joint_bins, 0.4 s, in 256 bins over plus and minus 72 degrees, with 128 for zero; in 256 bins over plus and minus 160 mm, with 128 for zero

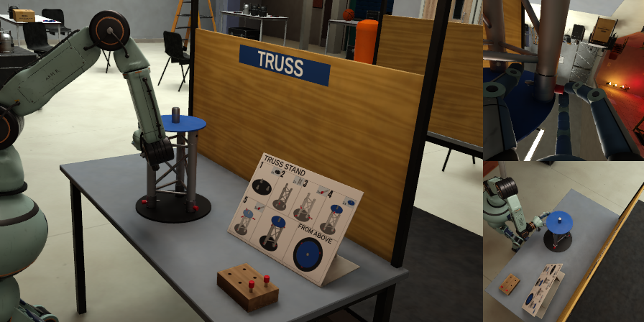R joints 33 36 121 85 92 122, 426 -2 1004, 45 89 -7, -84 44 31, 48, tips 0 -75 146, 9 5 147, -9 6 147. Torso joints 258. Base. Camera -548 -1309 1484, 70 63 -33, 68 -73 6

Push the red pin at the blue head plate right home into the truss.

129 128 128 127 128 128 58 128 128 128 128 128 128 131 125 127 128 128 128 128
